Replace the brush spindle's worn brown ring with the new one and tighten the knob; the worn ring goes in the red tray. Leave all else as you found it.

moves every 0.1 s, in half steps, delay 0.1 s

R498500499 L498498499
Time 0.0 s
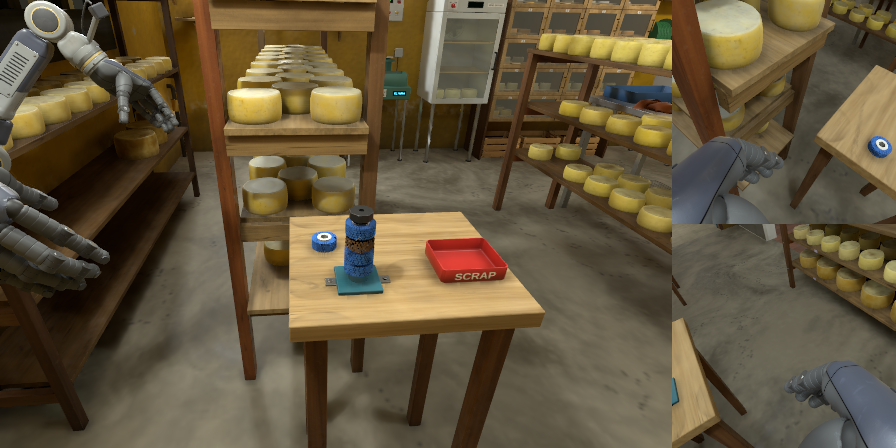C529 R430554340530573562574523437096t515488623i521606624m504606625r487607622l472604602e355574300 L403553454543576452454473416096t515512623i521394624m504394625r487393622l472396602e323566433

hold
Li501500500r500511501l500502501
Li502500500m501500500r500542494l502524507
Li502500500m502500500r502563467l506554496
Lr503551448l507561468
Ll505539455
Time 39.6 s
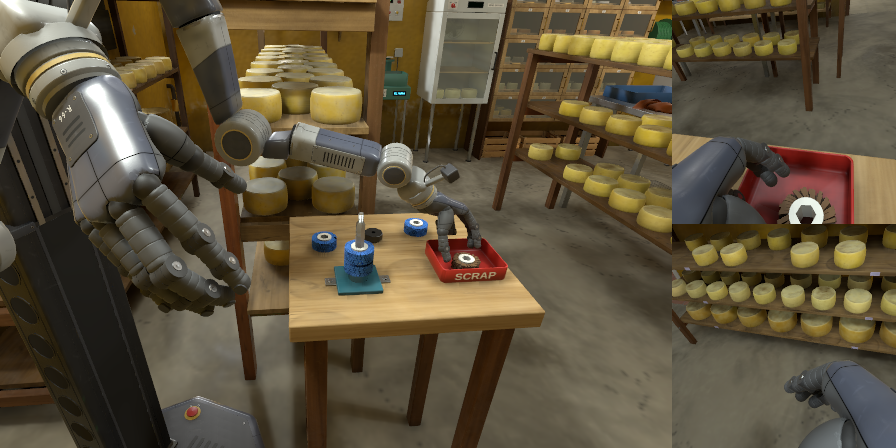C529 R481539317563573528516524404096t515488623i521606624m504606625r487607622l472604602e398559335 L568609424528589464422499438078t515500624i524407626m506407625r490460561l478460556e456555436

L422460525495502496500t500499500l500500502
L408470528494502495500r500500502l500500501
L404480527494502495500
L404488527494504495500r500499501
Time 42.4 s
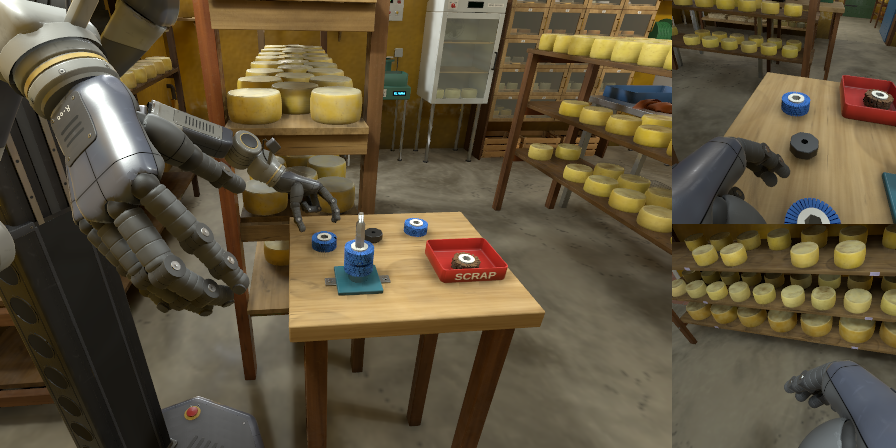C529 R481539317563573528516524404096t515488623i521606624m504606625r487607622l472604602e398559334 L493608448536578448418500443076t515499624i524408626m506407625r490460566l479461559e386541432

L497500500e485486551
Le485484561
Le489482563
L500498500500500500500e494480567
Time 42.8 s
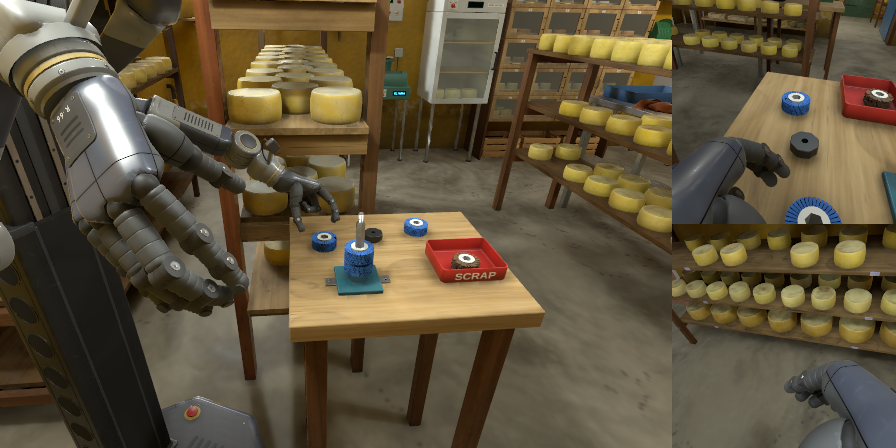C529 R481539317563573528516524404096t515488623i521606624m504606625r487607622l472604602e398559334 L492608448536578448418500443076t515499624i524408626m506407625r490460566l479461559e384539441

Le496480566
Le501480563
L498500499e503482557
Le506484549
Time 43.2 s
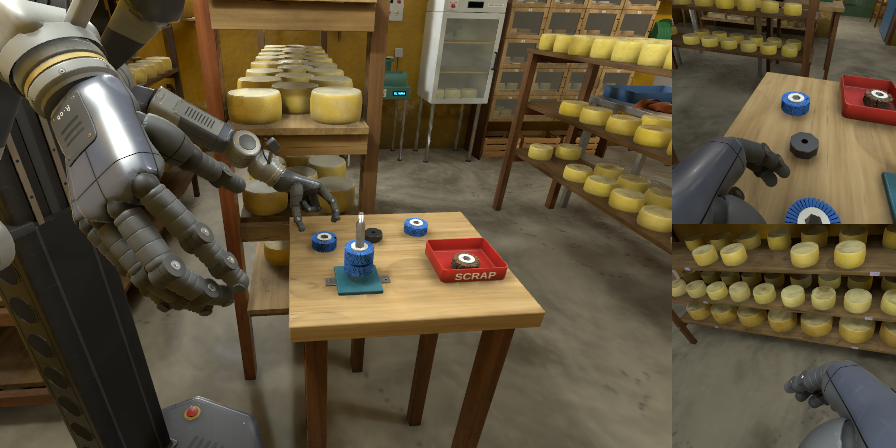C529 R481539317563573528516524404096t515488623i521606624m504606625r487607622l472604602e398559334 L492608448536578448418500443076t515499624i524408626m506407625r490460566l479461559e383534455

Le506486539
Le506490529
Le506492522
hold
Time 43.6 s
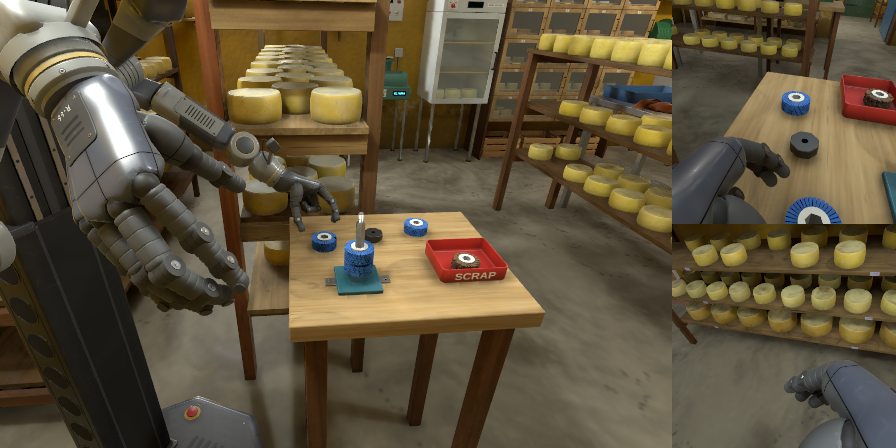C529 R481539317563573528516523404096t515488623i521606624m504606625r487607622l472604602e398559334 L492608448536578448418500443076t515499624i524408626m506407625r490460566l479461559e384531464

Le503496512
hold
L500500500t500495500i500503500m500504500e504498508
L503512492t500494500i500504500m500505500e508508499
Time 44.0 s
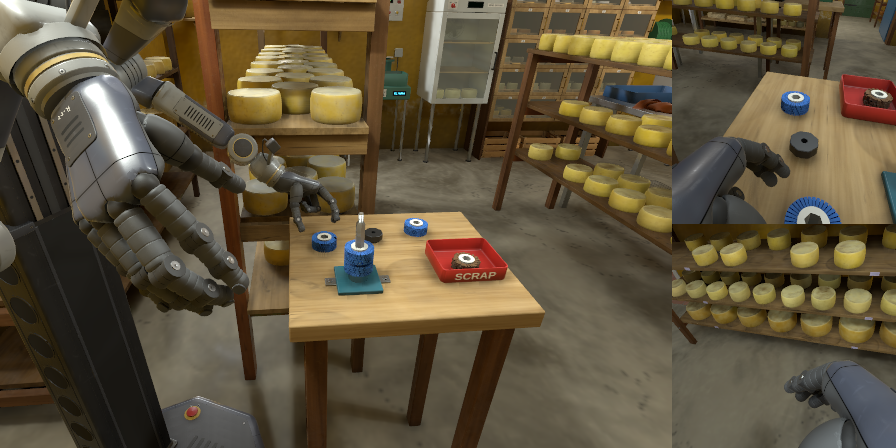C529 R481539317563573528516523404096t515488623i521606624m504606625r487607622l472604602e398559334 L492608448536578448418500443076t515499624i524408626m506407625r490460566l479461559e385530467

L507526483t500494500i500504500m500505500e513520489
L511532478t500494500i500504500m500505500
L511530478t500495500i500504500m500505500
L507522483t500495500i500504500m500505500
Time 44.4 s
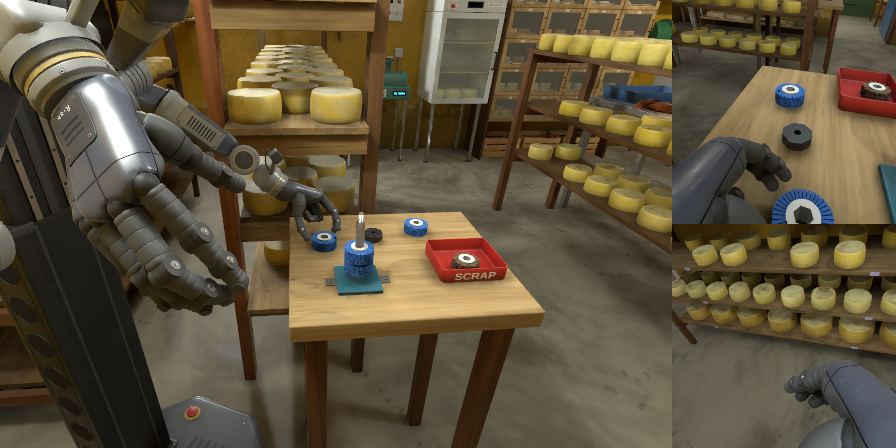C529 R481539317563573528516523404096t515488623i521606624m504606625r487607622l472604602e398559334 L494614445536578448418500443062t515491624i524413626m506414625r490460566l479461559e388534465

L504514491t500495500i500504500m500505500
L501506496t500496500i500505500m500505500
Lt500496500i500505500m500505500
Lt500501500i499500500m500501500
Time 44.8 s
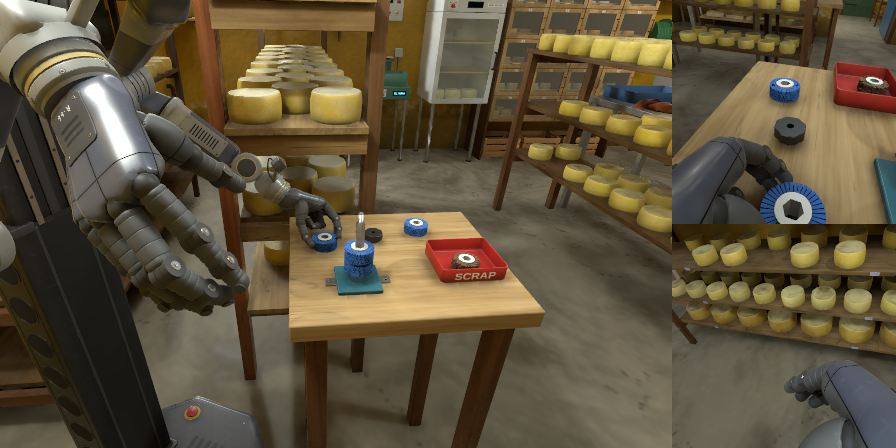C529 R481539317563573528516523404096t515488623i521606624m504606625r487607622l472604602e398559334 L495616443536578448418500443054t515488624i524418626m506419625r490460566l479461559e390537463

Lt501483498i499507499m500507498r500500499l500500499
Lt502465492i499515498m500515496r500500497l500500497
Lt504453484i498523496m499522493l501500497
Lr500500497
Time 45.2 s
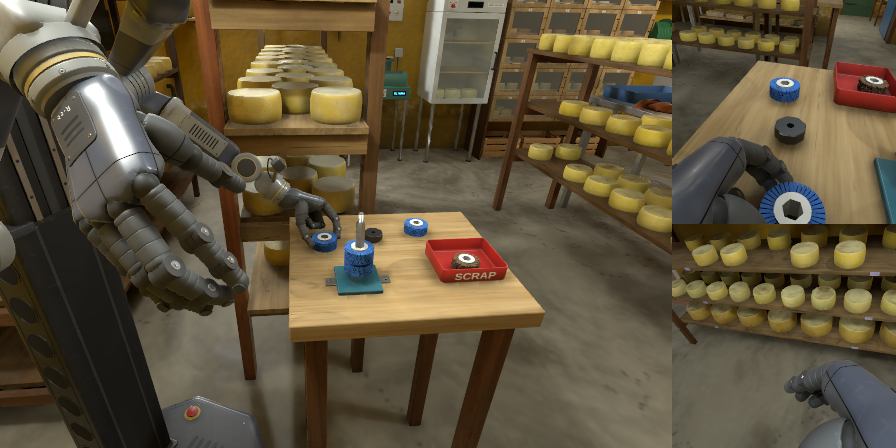C529 R481539317563573528516523404096t515488623i521606624m504606625r487607622l472604602e398559334 L495617443536578448418500443050t516485624i524419625m506420625r490460564l478461557e390537462

L500496500t504454483i498525495m499525492r500500497l501499498
L500484500l501499498
L498464499r500500497l500500498
L500442493500498500500r500500497l500500498
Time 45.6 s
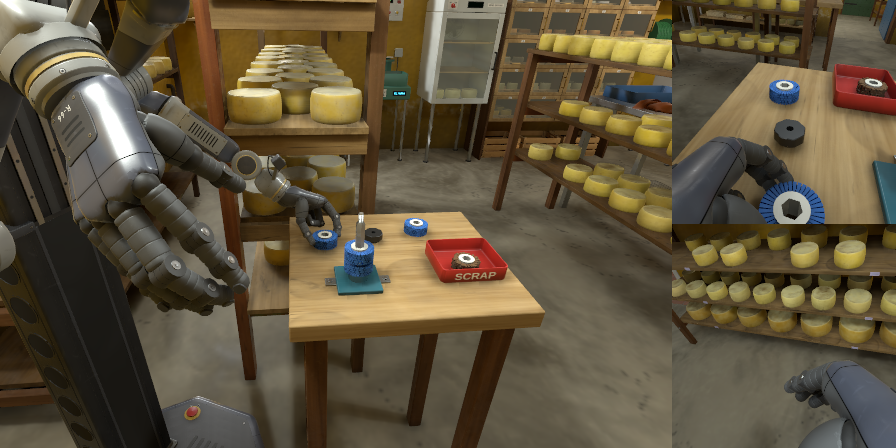C529 R481539317563573528516523404096t515488623i521606624m504606625r487607622l472604602e398559334 L495614443536578448418500443049t516484624i524419625m506420625r490460561l479460555e389537462

L503424485500496500500
L509412477500496500500r500499498l500499498
L512408469500494500500
L518412461500494500500
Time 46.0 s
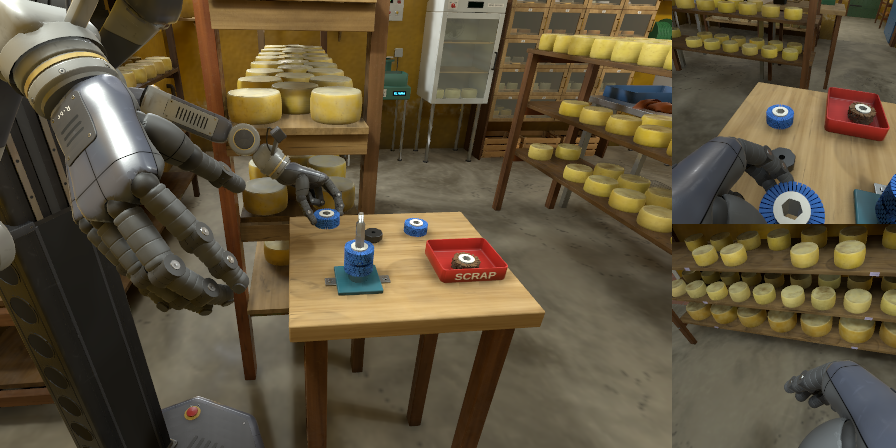C529 R481539317563573528516523404096t515488623i521606624m504606625r487607622l472604602e398559334 L497597439537578450420500441049t516484624i524419625m506420625r490459558l479459552e382536448

L523416455500494500500t503455483r499499499l500499499
L529424447500494500500e515514445
L533432440498492499500e522520476
L536446433498492499500r500499499e531526488
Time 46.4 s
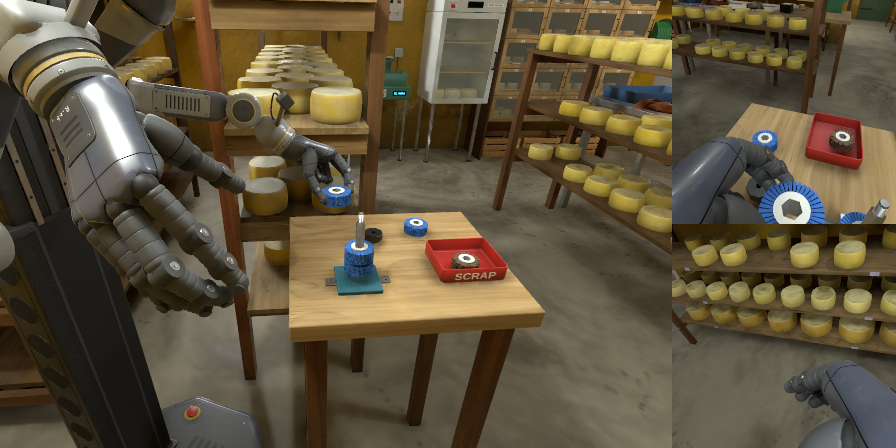C529 R481539317563573528516523404096t515488623i521606624m504606625r487607622l472604602e398559334 L503580428540578452423500436049t515484624i524420625m506420625r490458557l478458551e383538431

L539458429500494500500e542532486
L537476435500496500500e545532488
L531494446500496500500
L520508465
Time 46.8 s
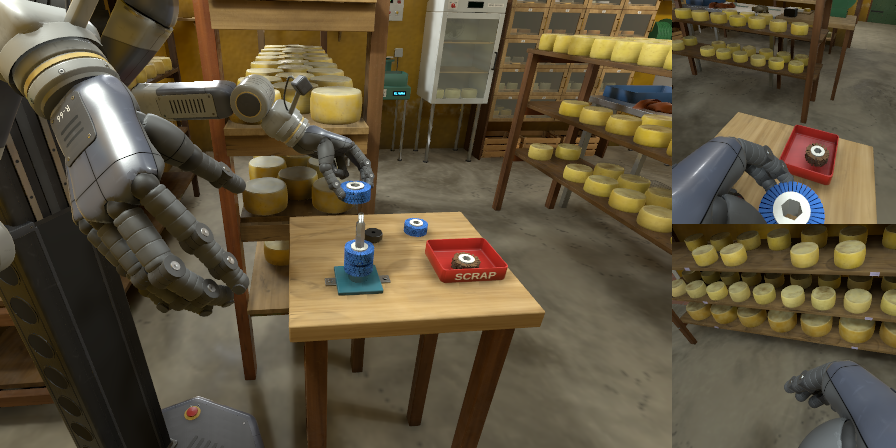C529 R481539317563573528516524404096t515488623i521606624m504606625r487607622l472604602e398559334 L511572414542578454426500433049t515484624i524420625m506420625r490458556l478458551e391545427

L508514481
L502510494
hold
hold
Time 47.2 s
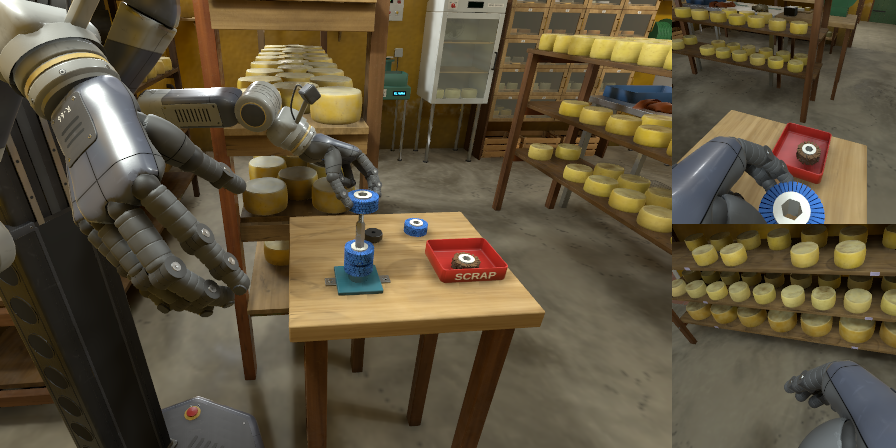C529 R481539317563573528516524404096t515488623i521606624m504606625r487607622l472604602e398559334 L513575410542578454427500432049t515484624i524420625m506420625r490458556l478458551e395547427

L497500500
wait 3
L498500503
hold
hold
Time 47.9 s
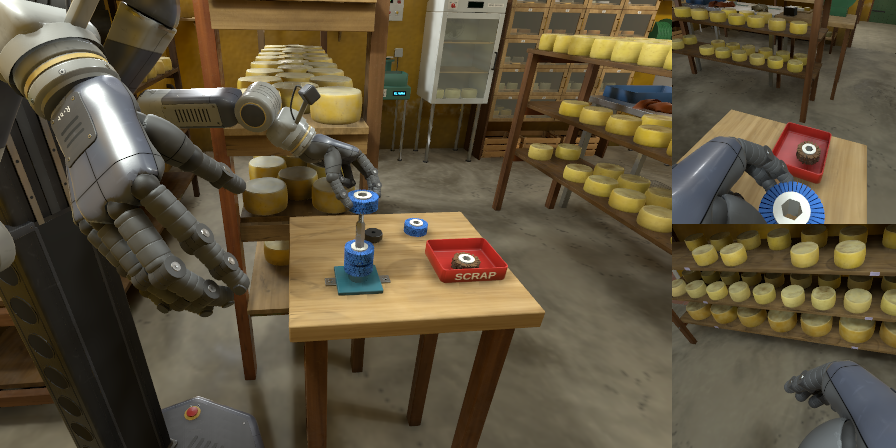C529 R481539317563573528516524404096t515488623i521606624m504606625r487607622l472604602e398559334 L513575410542578454427500432049t515484624i524420625m506420625r490458556l478458551e395547427

L497498500
hold
L497506500
L497518498500498500500
L497528498
L498532499
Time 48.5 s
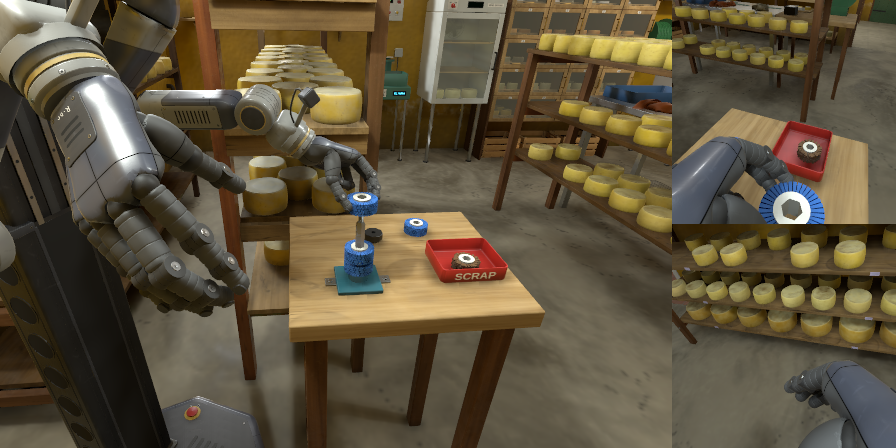C529 R481539317563573528516524404096t515488623i521606624m504606625r487607622l472604602e398559334 L513577410542578454427499432049t515484624i524420625m506420625r490458556l478458551e394547426

L499536502
L499538502
L499540502e501502506
L496546502e503502507
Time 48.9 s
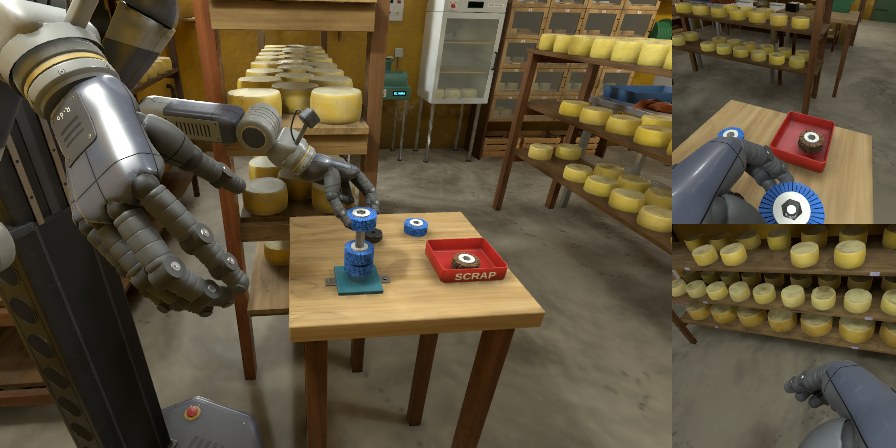C529 R481539317563573528516524404096t515488623i521606624m504606625r487607622l472604602e398559334 L513585410542578454427499432049t515484624i524420625m506420625r490458556l478458551e394546426

L496544502
L497534500
L499520502
L497508500
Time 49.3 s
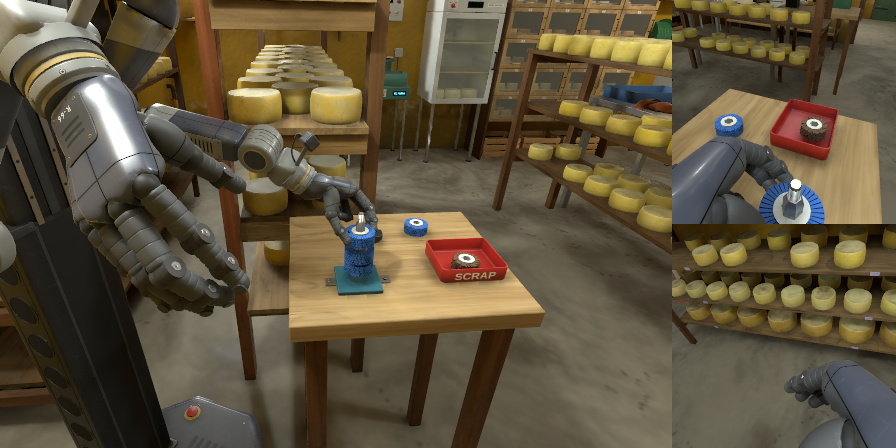C529 R481539317563573528516524404096t515488623i521606624m504606625r487607622l472604602e398559334 L513594410542578454427499432049t515484624i524420625m506420625r490458556l478458551e394547426

hold
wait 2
L499498502t502475494i498513498m500513497
Lt500499500i500500501m500501500
Lt500501500i500498500m500499500
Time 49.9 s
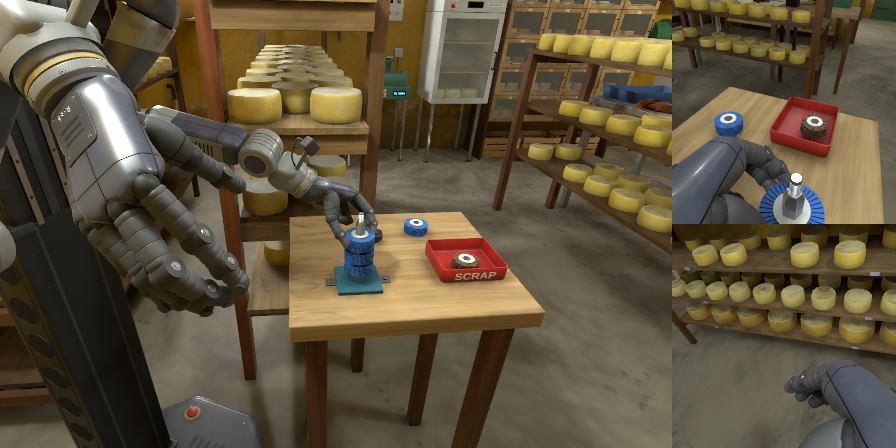C529 R481539317563573528516524404096t515488623i521606624m504606625r487607622l472604602e398559334 L513595410542578454427499432049t515484624i524419625m506420625r490458556l478458551e394547426

Lt500502500i500497500m500497500
L497496500t500502500i500497500m500496500
L496496502t500509500i500493500m500492500r500501502l500501501
L488492513t500514500i500488500m500487500r500501504l500500503
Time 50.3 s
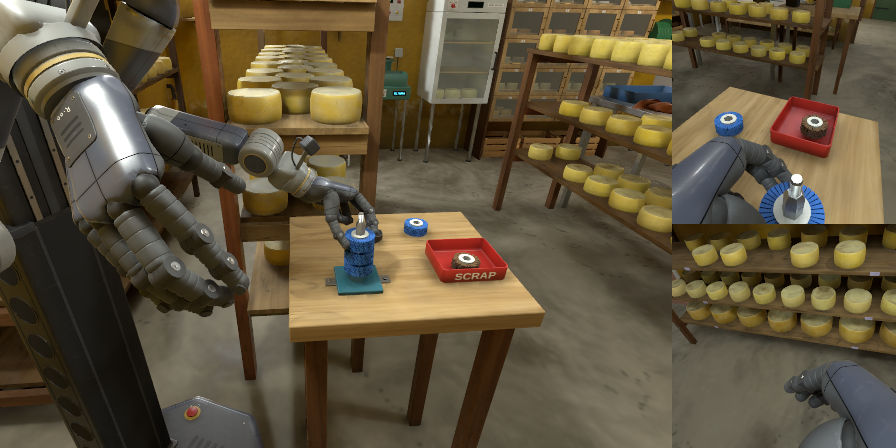C529 R481539317563573528516524404096t515488623i521606624m504606625r487607622l472604602e398559334 L513595410542578454427499432056t515488624i524416626m506417625r490458556l478458551e394547426

L478488526t500511500i500492500m500492500l500501504
L475486538t500505500i500498500m500498500r500501506l501503504
L479486554t501500500l501502505
L497492572500498500500t500499500r500501505
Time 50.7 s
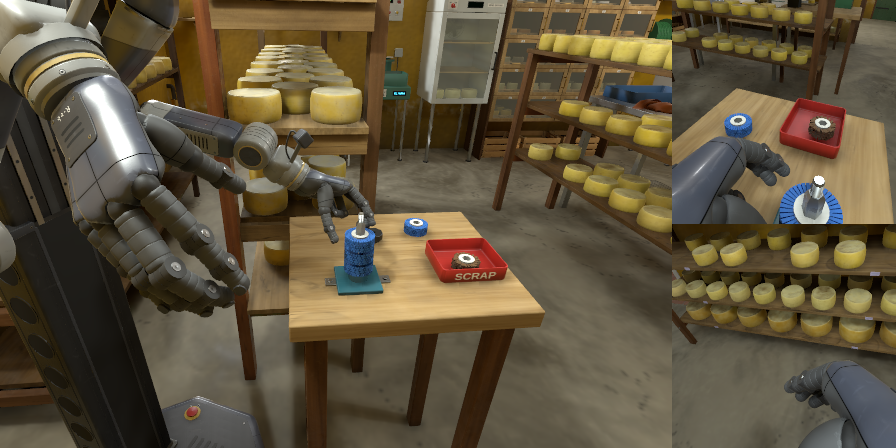C529 R481539317563573528516524404096t515488623i521606624m504606625r487607622l472604602e398559334 L509593415542578454427499432078t515500624i524406626m506406625r490459561l478460555e390544428

L521500584t500499500r500500502
L539506585r500500502l500500501
L552512582500498500500l500500501
L559518579
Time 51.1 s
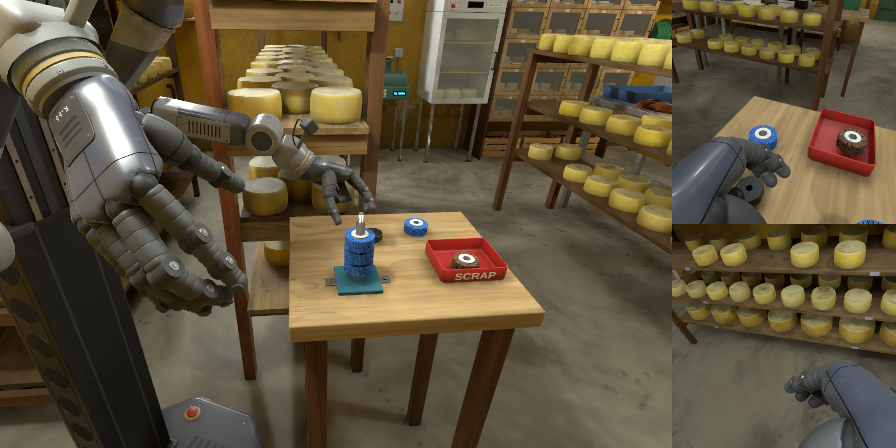C529 R480539317563573528516524404096t515488623i521606624m504606625r487607622l472604602e398559334 L513592432543578454427499431076t515499624i524408626m506408625r490460565l479461559e393547437

L558520577500498497500
L560522573500498497500
L562526572501496498500
L564530568
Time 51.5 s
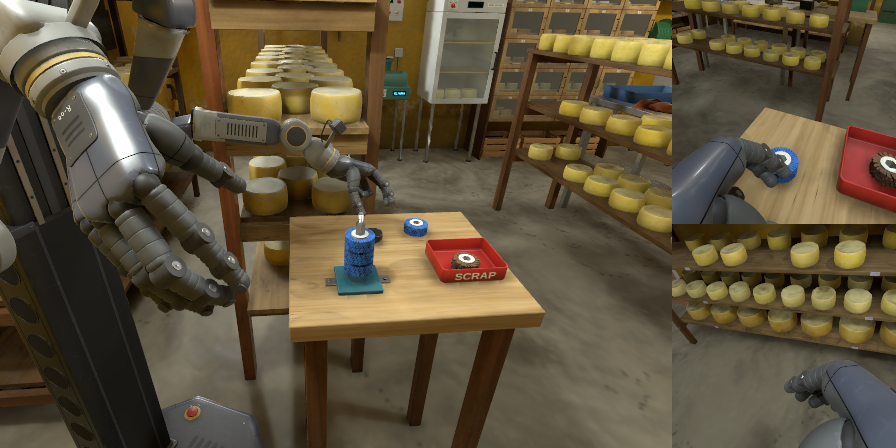C529 R481539317563573528516524404096t515488623i521606624m504606625r487607622l472604602e398559334 L527597448544577454428499431076t515499624i524408626m506408625r490460566l478461560e408554440

L564534566
L559534555500498500500
L550530546
L537522534501498498500
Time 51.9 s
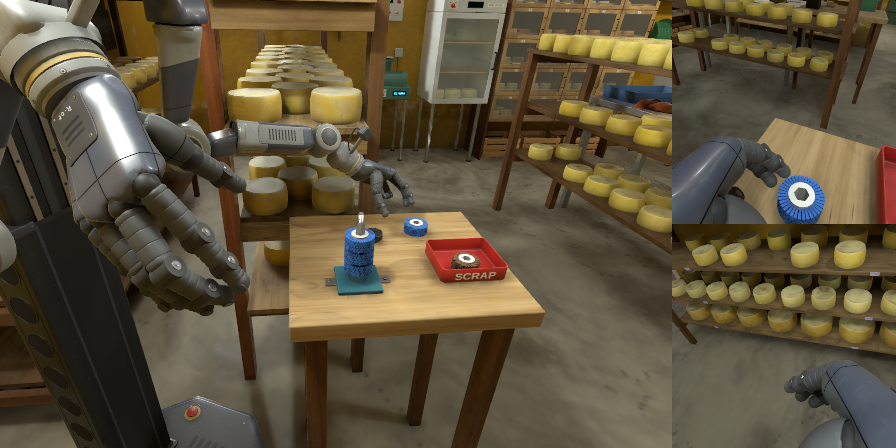C529 R481539317563573528516523404096t515488623i521606624m504606625r487607622l472604602e398559334 L541604462545577454429499430076t515499624i524408626m506408625r490460566l478461560e430559432

L522514524
L509506514
L501500506
hold
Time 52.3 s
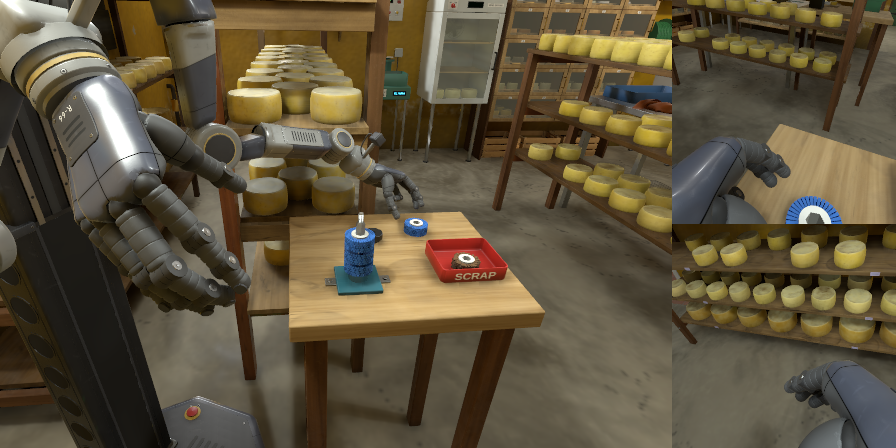C529 R481539317563573528516523404096t515488623i521606624m504606625r487607622l472604602e398559334 L548608467545577454430500429076t515499624i524408626m506408625r490460566l478461560e442558428

hold
hold
hold
L504514491t500495500i500503500m500505500
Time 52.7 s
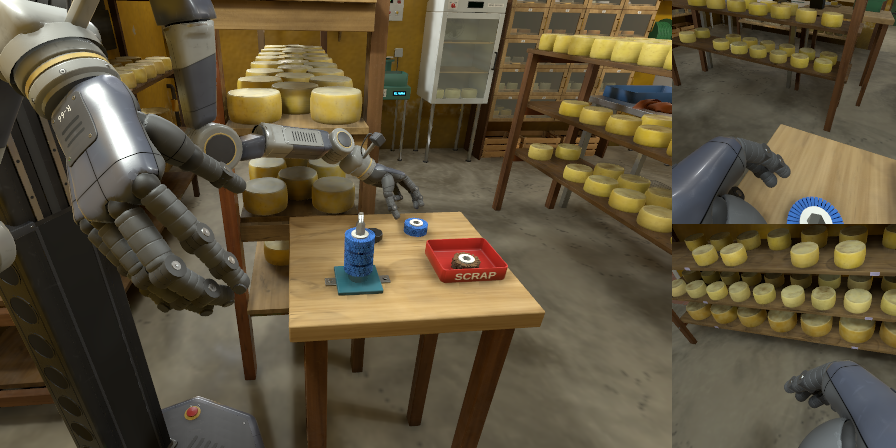C529 R481539317563573528516523404096t515488623i521606624m504606625r487607622l472604602e398559334 L547608467545577455430500429076t515499624i524408626m506408625r490460566l478461560e442558428

L513528482
L518532478t500495500m500505500
L518528478t500495500i500503500m500505500
L512522484m500505500
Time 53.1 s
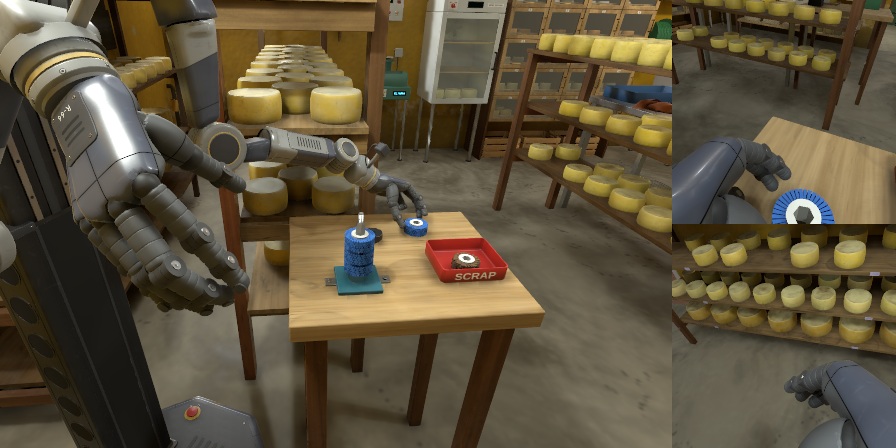C529 R481539317563573528516523404096t515488623i521606624m504606625r487607622l472604602e398559334 L551614464545577455430500429067t515494624i524411626m506413625r490460566l478461560e444558428

L507514490t500496500i500503500m501505500
Lt500496500i500503500m501505500
Lt500496500m500505500
Lt500496500i500503500m500505500
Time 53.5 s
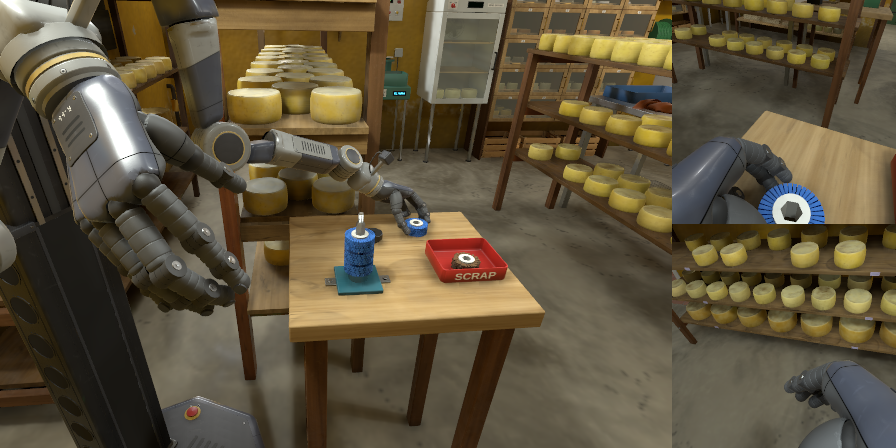C529 R481539317563573528516523404096t515488623i521606624m504606625r487607622l472604602e398559334 L552617462545577455430500429057t515489624i524415626m507420626r490460566l478461560e447557428

Lt500501500i500503500m500500499
Li500504500m500499500
Li500504500
Li500504500
Li500505500
L498486499i500506500
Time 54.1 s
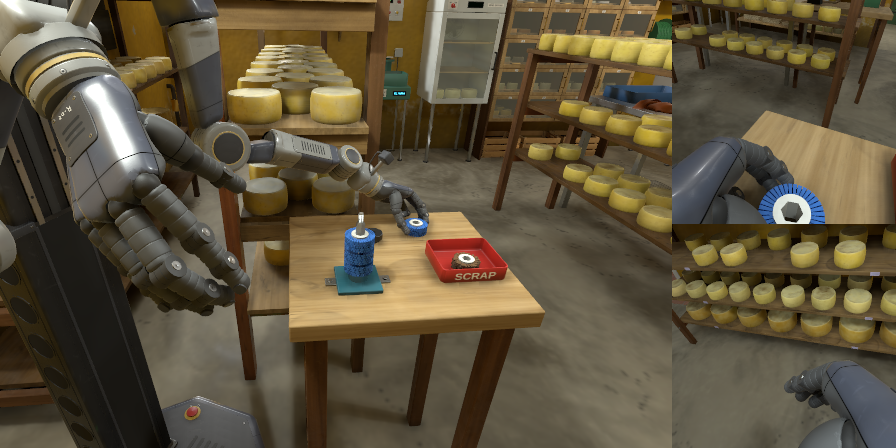C529 R481539317563573528516523404096t515488623i521606624m504606625r487607622l472604602e398559334 L552617462545577455430500429056t515491624i524420626m506419626r490460566l478461560e446557428

L495472496t500499500i500501500m500501500
L488460489502502501500t501481498i499508498m500509498r500500498l501500499
L482450480500504500500t503463492i498516496m499517495r500500497l501500497
L473438468500506500500t504452485i497524494m499522493
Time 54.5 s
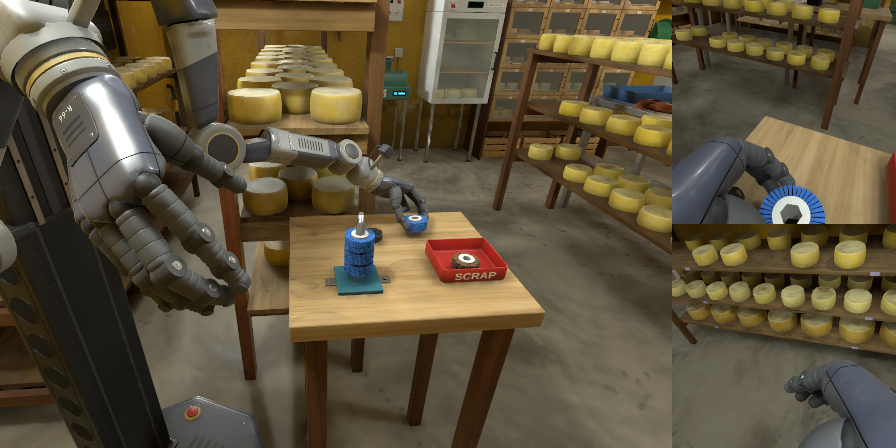C529 R481539317563573528516523404096t515488623i521606624m504606625r487607622l472604602e398559334 L551612461545577455429500429052t515489624i524422626m506421625r490460566l479461559e443558428

L466428458500506500500r500500497l501500497
L460426449500506500500t504453484i497527493m500523493r500500497
L457426444498508499500i498527493l500500498
L455430443498508499500r500500497l500500498
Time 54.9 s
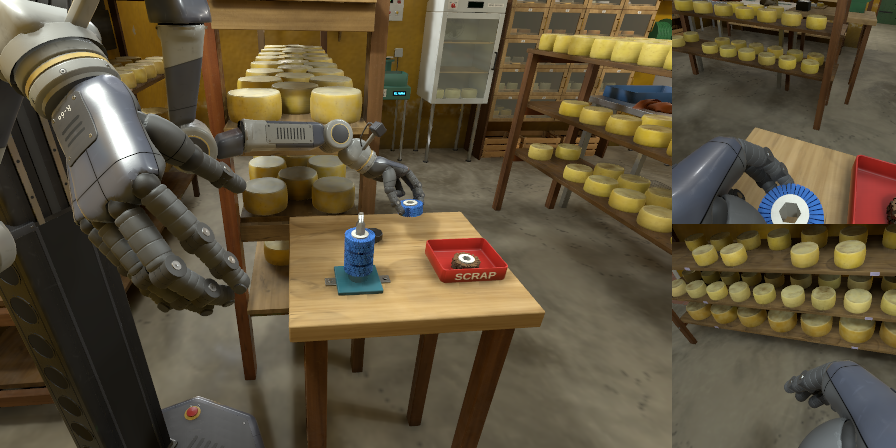C529 R481539317563573528516523404096t515488623i521606624m504606625r487607622l472604602e398559334 L545597452543578454427500432049t515487624i523423625m506422625r490460562l479461556e429559433

L453436439498508499500
L451440435498510499500r500499497l500499498
L449446434499510502500e452482539
L447452430499508502500
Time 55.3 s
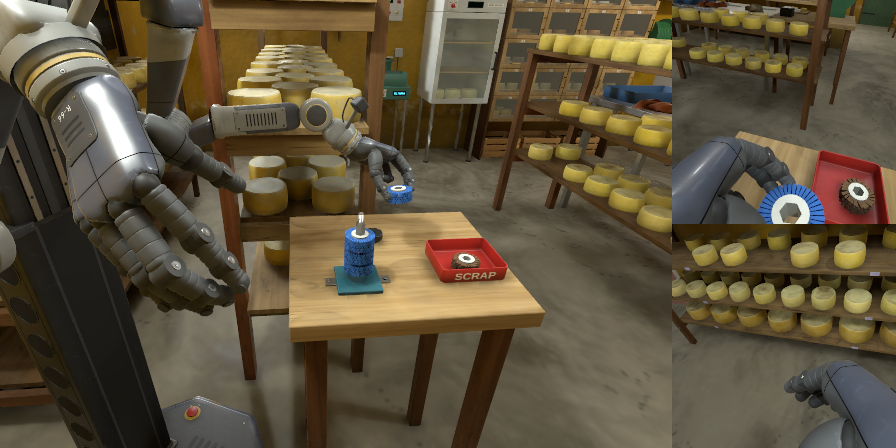C529 R481539317563573528516524404096t515488623i521606624m504606625r487607622l472604602e398559334 L534583439541577451422501437049t514487624i525423625m506423625r490460559l479460554e415556441

L445458426498508499500t505453484r499499498l500499498
L443468425498508499500
L446478424500508500500
L452490433500506500500t506453484r500498499l500499499
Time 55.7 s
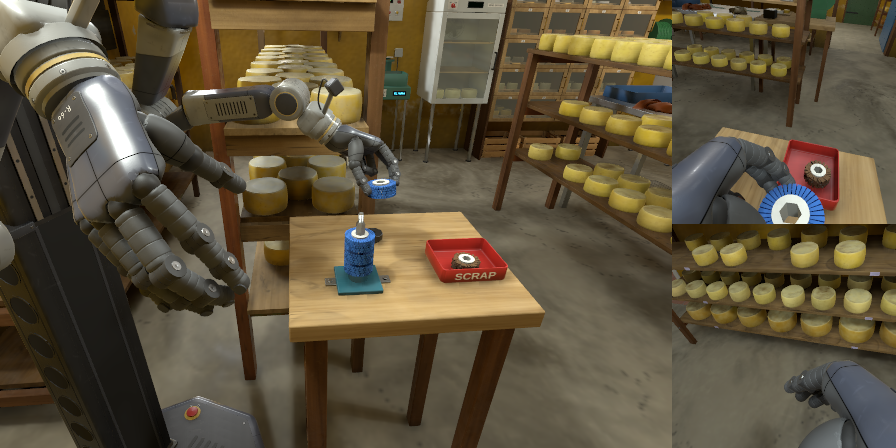C529 R481539317563573528516524404096t515488623i521606624m504606625r487607622l472604602e398558335 L522574423537577448419500442049t514487624i525423625m506423625r490459557l478459551e406551449

L460500446499506502500
L474508464
L486514482
L493510493
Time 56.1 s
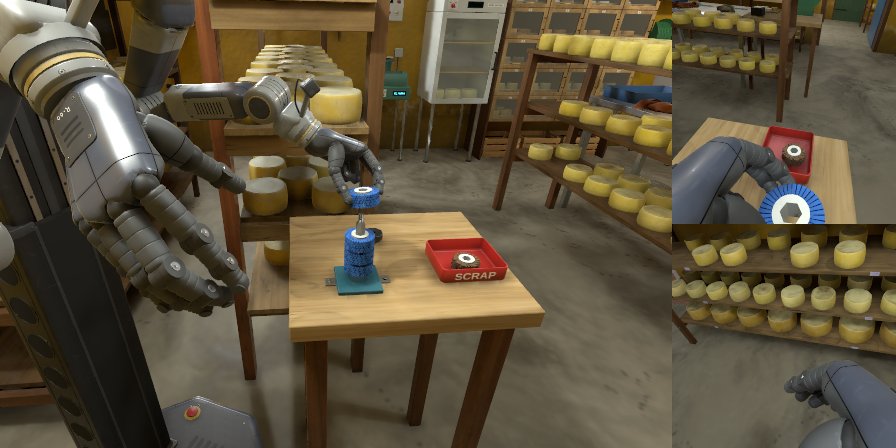C529 R481539317563573528516524404096t515488623i521606624m504606625r487607622l472604602e398558335 L514573411535577447417500445049t515487625i525423625m506423625r490457556l478458550e401549451

hold
L497500500
hold
hold
L502500501508502506500
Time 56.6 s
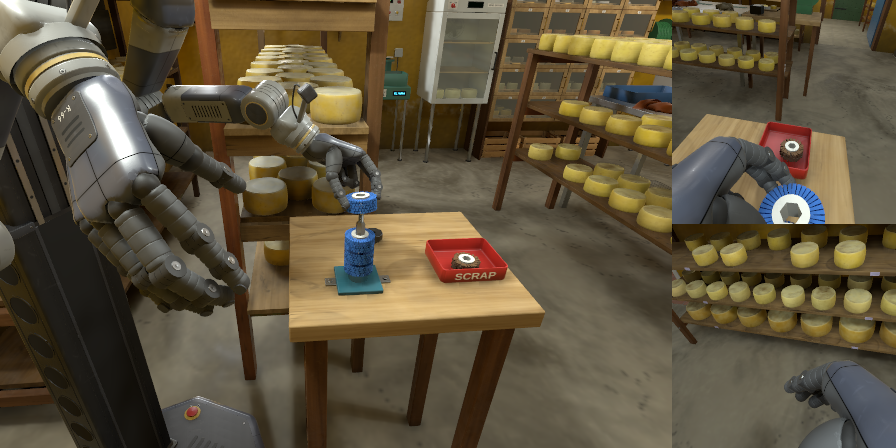C529 R481539317563573528516524404096t515488623i521606624m504606625r487607622l472604602e398558335 L513575410535577447417499445049t515487625i525423625m506423625r490457556l478458550e401548452

L504504501517502510500
L503510500516502509500
L501518498510502507500
L500526500
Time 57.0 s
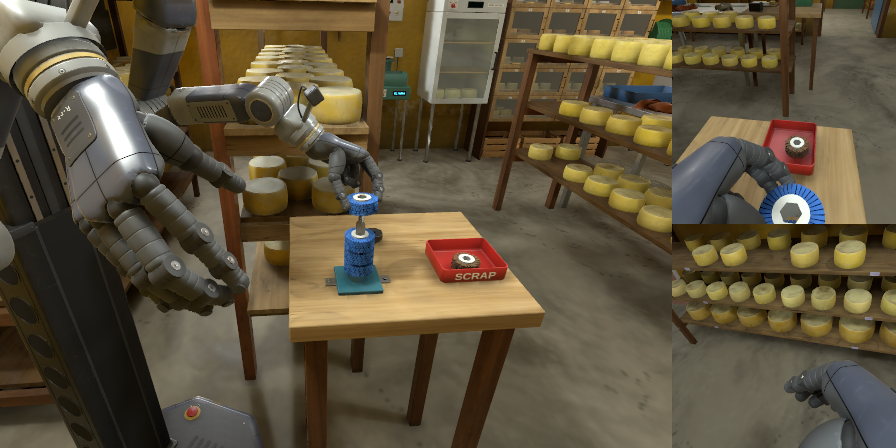C529 R481539317563573528516524404096t515488623i521606624m504606625r487607622l472604602e398558335 L514576410530583454416500446049t515487625i525423625m506423625r490457556l478458550e405551450

L497530500502500501500
L496528502
L496524502
L497514500
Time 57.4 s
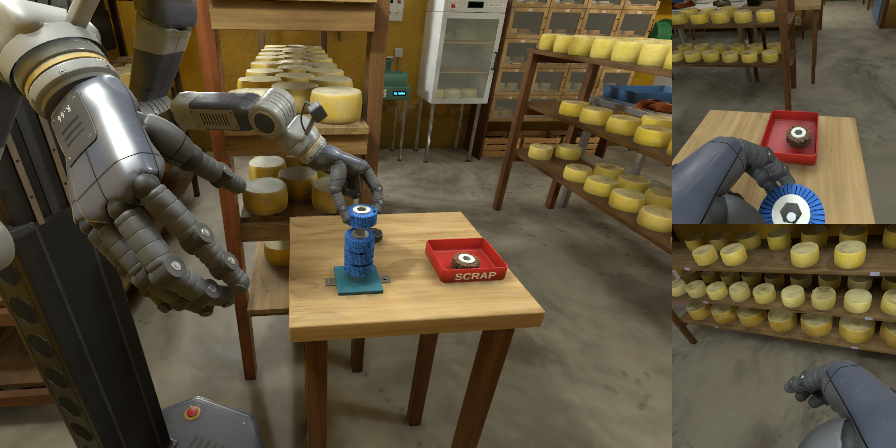C529 R481539317563573528516524404096t515488623i521606624m504606625r487607622l472604602e398558335 L514583410528585455416499446049t515487625i525423625m506423625r490457556l478458550e405551450

hold
hold
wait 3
L500498500
hold
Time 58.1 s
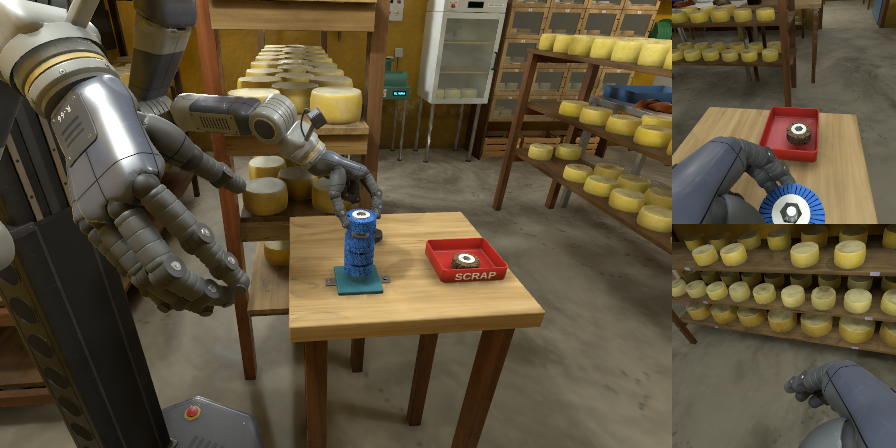C529 R481539317563573528516524404096t515488623i521606624m504606625r487607622l472604602e398558335 L514585410528585455416499446049t516487625i525423625m506423625r490457556l478458550e405551450

hold
L499506502
L497514500
L497516500
